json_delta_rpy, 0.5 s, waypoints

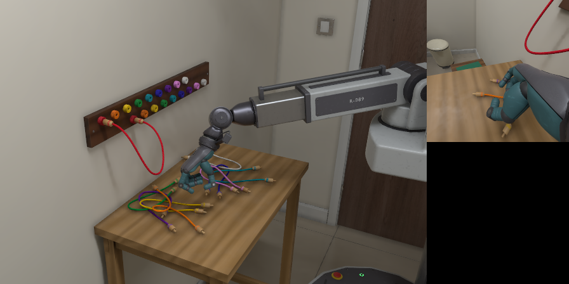R 562 455 103, -32 19 -93, 74 66 -12, 13, tips 17 26 104, 17 70 105, 6 36 87, -9 32 78, -19 32 70. Base. Camera 68 1472 784, 37 -83 -42, -91 -41 1

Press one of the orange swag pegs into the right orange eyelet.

{"arm": {"position": {"x": -15.2, "y": 16.4, "z": -63.2}, "rotation": {"roll": 0.9, "pitch": -2.5, "yaw": 24.8}, "thumb": {"thumb_x": -0.1, "thumb_y": 0.0, "thumb_z": -0.4}, "index": {"index_x": 0.5, "index_y": -0.5, "index_z": 0.4}, "middle": {"middle_x": -0.1, "middle_y": 0.0, "middle_z": 0.1}, "ring": {"ring_x": -0.1, "ring_y": -0.1, "ring_z": -0.3}, "little": {"little_x": 0.3, "little_y": 0.2, "little_z": 0.5}}}
